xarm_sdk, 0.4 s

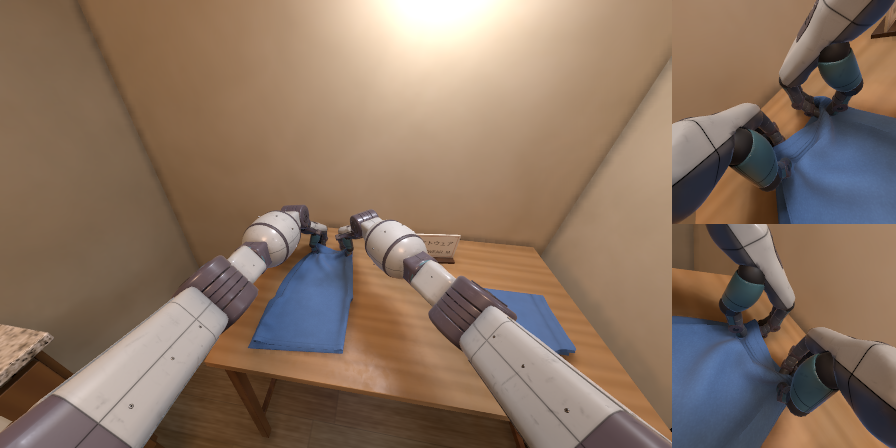R 962 -44 19, -2 -1 -100, 95 32 -2, 7, tips 24 50 147, 30 75 151, 6 80 152. L 978 81 20, -6 3 -100, -88 47 6, 7, tips 24 -51 148, 29 -75 151, 6 -82 152. Base. Head 0 36. Camera 172 0 732, 81 0 -58, 0 -100 0
right.set_servo_cartesian([961.8, -44.5, 19.1, -178.8, 0.4, 108.4])
right.set_gripper_position(48)
right.move_thumb(23.6, 50.4, 147.2)
right.move_index(30.0, 74.8, 151.1)
right.move_middle(6.1, 80.4, 151.6)
left.set_servo_cartesian([977.9, 81.1, 19.7, 176.3, 0.0, -117.9])
left.set_gripper_position(51)
left.move_thumb(24.0, -51.2, 147.5)
left.move_index(29.1, -75.3, 151.3)
left.move_middle(5.9, -82.2, 152.1)
base.move(0.0, 0.0, 0.0)
head.move(0.1, 35.5)

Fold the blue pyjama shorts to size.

right.set_servo_cartesian([957.4, -46.1, 14.8, -178.7, 0.4, 108.4])
right.set_gripper_position(171)
right.move_thumb(21.2, 35.5, 152.4)
right.move_index(30.1, 81.6, 154.2)
right.move_middle(6.1, 81.9, 154.1)
left.set_servo_cartesian([974.1, 84.6, 15.2, 176.1, 0.1, -117.8])
left.set_gripper_position(107)
left.move_thumb(21.8, -43.6, 150.9)
left.move_index(30.1, -76.7, 152.8)
left.move_middle(6.0, -80.7, 152.9)
base.move(-0.1, 0.0, 0.0)
